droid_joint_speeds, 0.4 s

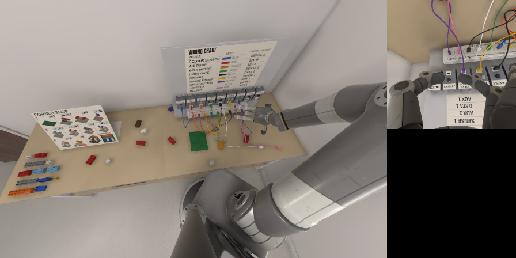R joints 11 27 15 131 -47 -23 -56, 608 128 241, 55 39 -74, -51 86 8, 28, tips 0 -27 158, 30 124 157, 0 25 160, -30 124 157. Torso joints 853. Base. Head 33 62. Camera -6 192 923, 40 26 -88, 54 -84 0

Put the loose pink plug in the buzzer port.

[0.43, 0.02, 0.47, -0.23, -0.17, 1.32, 0.37, 0.81, 0.000, 0.000, 0.000, 0.000, 0.000, 0.000, 0.000, 0.000, 0.000, 0.000, 0.000, 0.000, 0.000, 0.000, 0.000, 0.000, 0.00, 0.00]
